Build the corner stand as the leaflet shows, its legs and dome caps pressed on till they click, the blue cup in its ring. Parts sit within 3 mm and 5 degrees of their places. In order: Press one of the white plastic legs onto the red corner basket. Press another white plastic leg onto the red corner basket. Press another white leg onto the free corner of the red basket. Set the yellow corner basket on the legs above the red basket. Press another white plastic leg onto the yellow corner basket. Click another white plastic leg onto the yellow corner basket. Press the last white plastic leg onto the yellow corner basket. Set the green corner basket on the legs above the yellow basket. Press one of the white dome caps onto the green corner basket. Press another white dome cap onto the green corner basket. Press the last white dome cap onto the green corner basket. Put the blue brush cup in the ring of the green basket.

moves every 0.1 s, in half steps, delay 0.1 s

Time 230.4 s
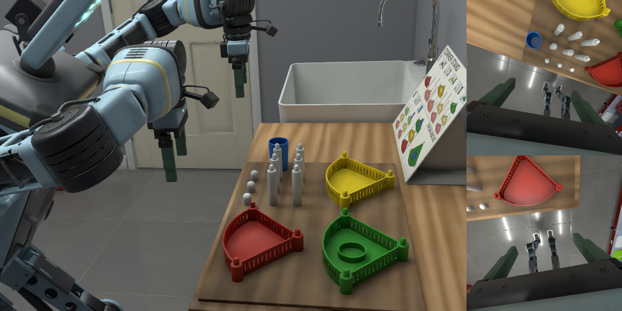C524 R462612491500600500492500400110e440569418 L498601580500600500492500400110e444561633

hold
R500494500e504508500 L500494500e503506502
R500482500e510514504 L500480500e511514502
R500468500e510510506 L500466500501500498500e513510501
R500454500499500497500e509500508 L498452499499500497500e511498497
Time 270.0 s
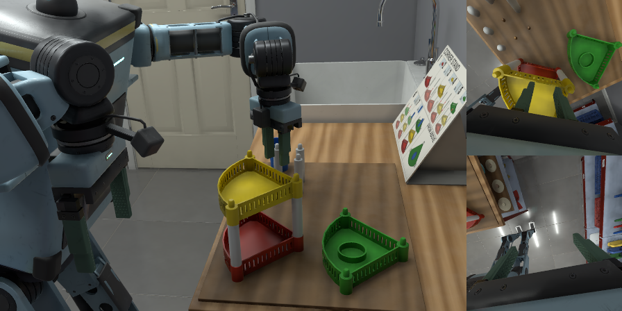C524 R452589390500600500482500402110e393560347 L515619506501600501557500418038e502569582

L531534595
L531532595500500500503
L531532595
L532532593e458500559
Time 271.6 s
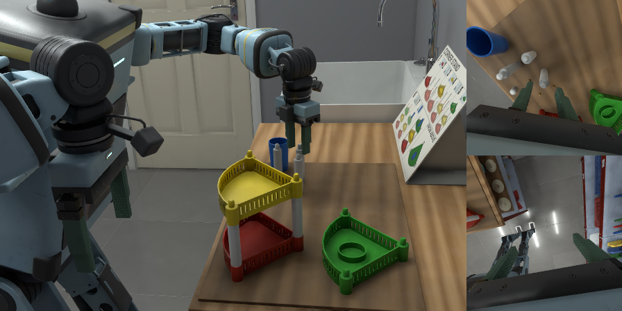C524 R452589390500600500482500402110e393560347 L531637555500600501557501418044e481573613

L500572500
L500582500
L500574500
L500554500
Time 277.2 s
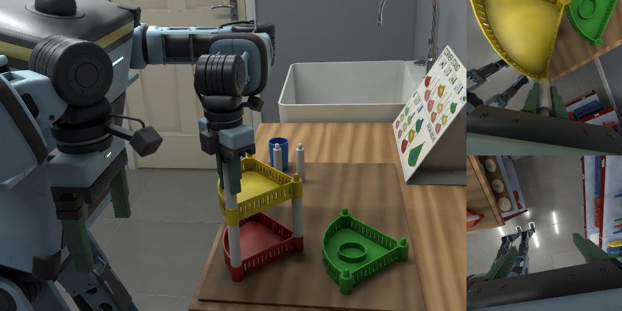C524 R452589390500600500482500402110e393560347 L490615468501600501557500418021e506566543

hold
L500514500
L500502500502500501523
L500500500
hold
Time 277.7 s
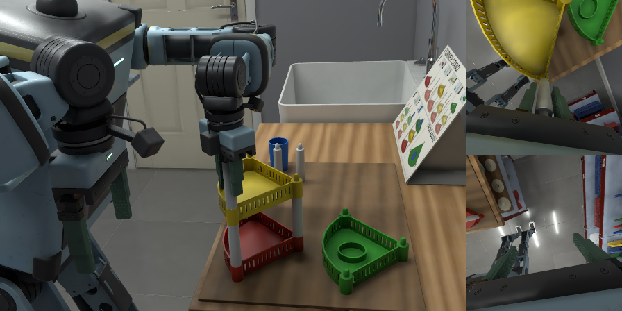C524 R452590390500600500482500402110e393560347 L491616468500600501557501418038e506566543

hold
hold
hold
L502472501
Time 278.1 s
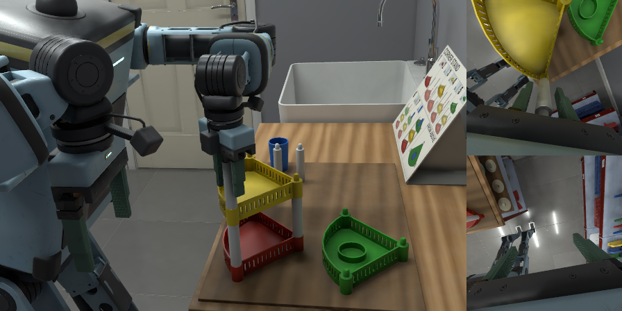C524 R452589390500600500482500402110e393560347 L490615468500600501557501418044e506566543

L504440505
L509418520
L516416538e501442536
L527436566e500436568
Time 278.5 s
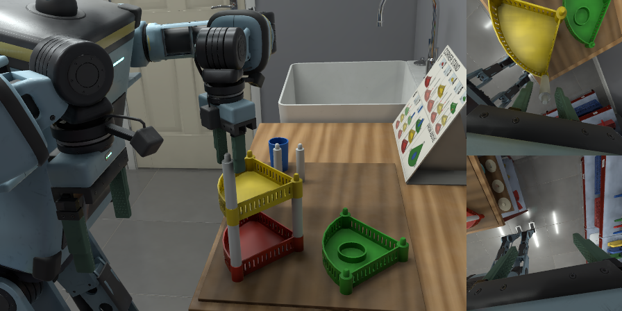C524 R452589390500600500482500402110e393560347 L492602471500600501557501418044e506560544

L537468589e497460592
L541502596
L541524596
L539540595
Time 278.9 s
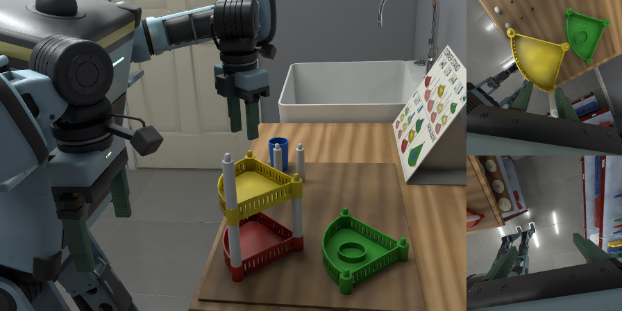C524 R452589390500600500482500402110e393560347 L500597490500600501557500418044e506552563

L539542593
L539544593
L539546593
L539546593
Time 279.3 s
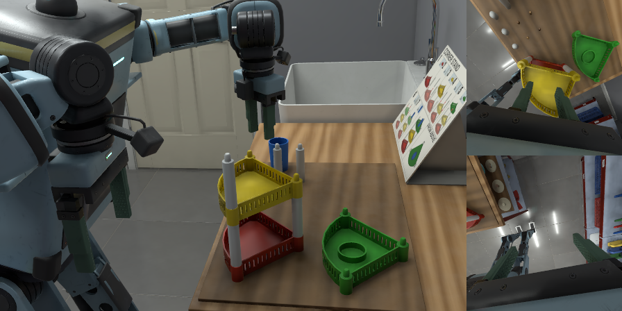C524 R452589390500600500482500402110e393560347 L508606511500600501557501418044e501559584

L540546591e458518578
L539546593e454514577
L539544593
L540544591
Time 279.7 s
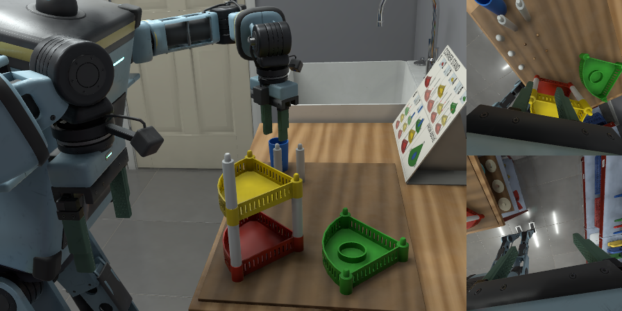C524 R452589390500600500482500402110e393560347 L517616531500600501557501418044e492564601

L541544589498500499500
L542546592
L541544594
L539544593
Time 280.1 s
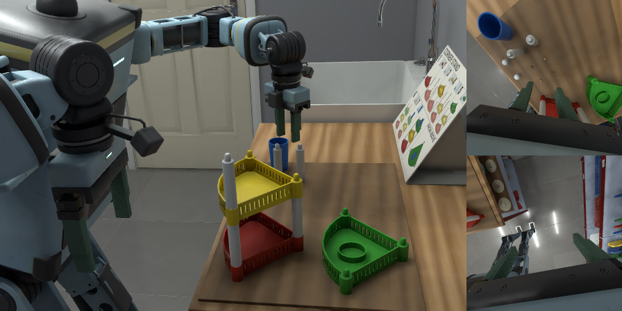C524 R452589390500600500482500402110e393560347 L525626552500600501557501418044e482568613

L538544590
L533536575
L525526554
L513514529501500498500
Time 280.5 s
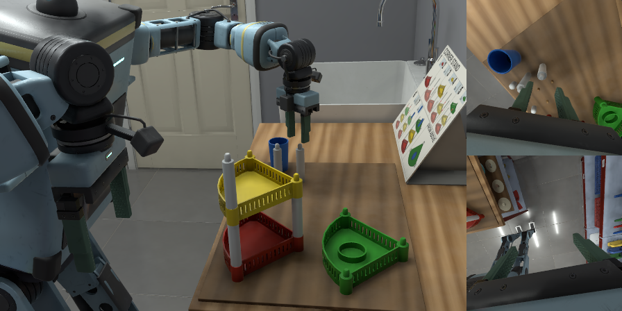C524 R452589390500600500482500402110e393560347 L533634570500600501557501418044e475570619

hold
L500500500
hold
hold
L500524500
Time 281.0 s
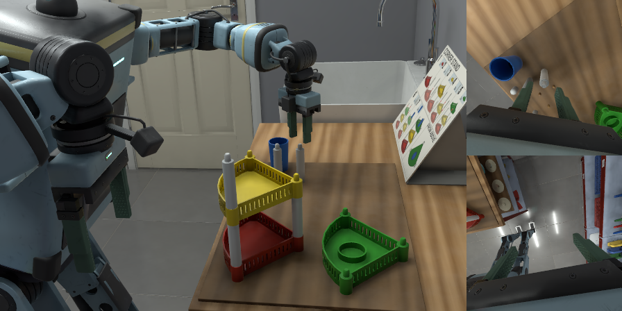C524 R452589390500600500482500402110e393560347 L534635572500600501557501418044e474571620

L500550500
L500574500
L501584498
L500574500
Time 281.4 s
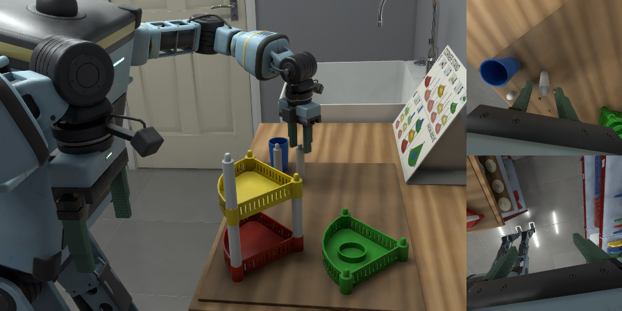C524 R452589390500600500482500402110e393560347 L534645572500600501557501418044e475574619

L500554500498500499500
L498528499
hold
hold
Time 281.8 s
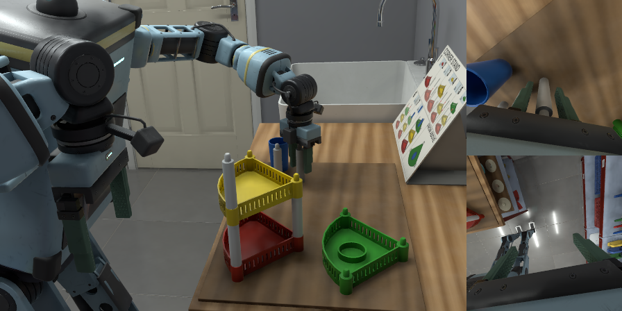C524 R452589390500600500482500402110e393560347 L534657572500600501557500418044e476578617

L502500501500498500460
L502500501500500500460
L500500500500500500461
hold
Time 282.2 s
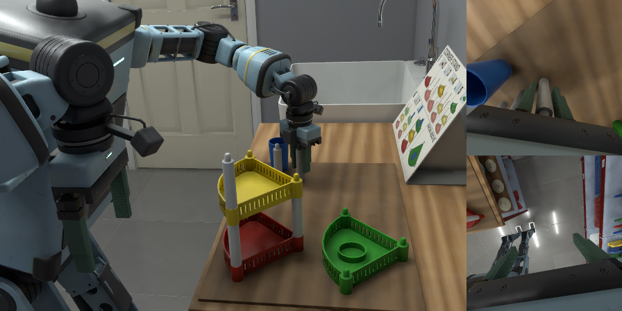C524 R452589390500600500482500402110e393560347 L534657572501600501557500418024e476578617

hold
hold
L500472493
L497446482
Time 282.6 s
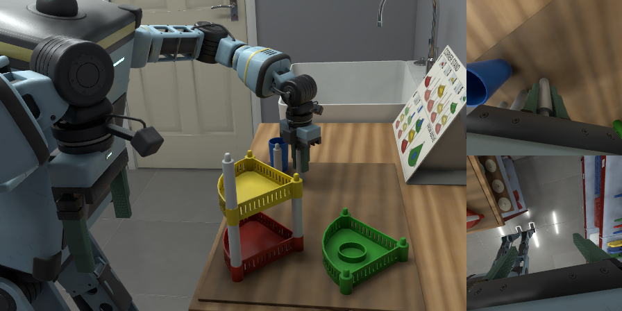C524 R452589390500600500482500402110e393560347 L534657572500600501557501418021e476578617

L494432454
L489432427e527480479
L488434413e538480469
L489438408
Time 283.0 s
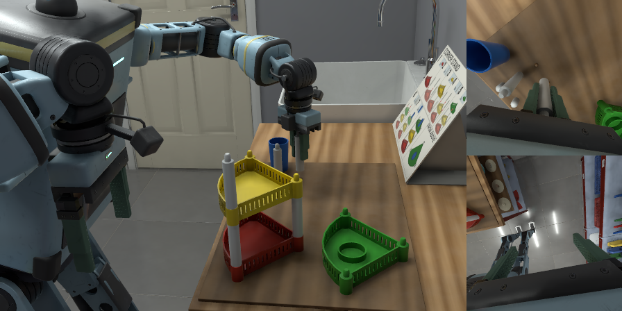C524 R452589390500600500482500402110e393560347 L532642560501600501557500418021e479575616

L487444407
L487444404
L485446403
L488446405
